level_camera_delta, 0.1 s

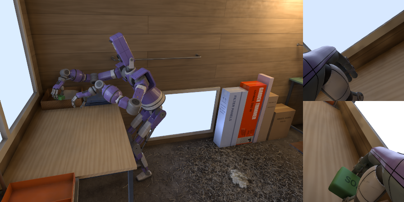R -784 706 1650, -4 99 -11, -32 -11 -94, 45, tips 15 15 124, 21 75 126, 4 75 125, -13 76 122. L -518 645 1351, -35 93 -13, 87 37 32, 31, tips 15 -24 124, 21 -70 125, 4 -70 125, -13 -70 121. Base. Camera 837, 1 40 92, 100 -2 0

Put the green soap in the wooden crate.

R481499516500517501485t500518497i500489498m500495499r500498499 L500500500500500500501t500500500i500500500m500499500 B500500500
